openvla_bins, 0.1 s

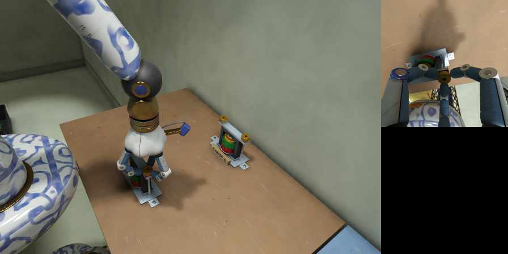R -104 110 608, -6 78 62, -17 61 -77, 26, tips 0 -21 132, 19 10 132, -19 10 133. Base. Camera 1430, 6 -77 -64

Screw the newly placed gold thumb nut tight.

128 128 128 131 95 101 53 128 128 128 128 128 128 128 128 128 128 128 128
